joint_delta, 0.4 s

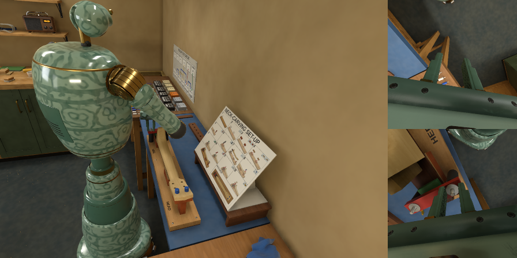R joints 37 23 -67 116 92 -135 87, 302 -68 982, 0 0 -100, -63 78 0, 23. L joints 84 76 -100 134 104 -94 101, 298 307 1077, 0 0 -100, -21 98 0, 37. Torso joints 488. Base. Camera -469 -875 1656, 72 47 -51, 58 -81 8

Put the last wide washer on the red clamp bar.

R500499500499499501499510 B500500500
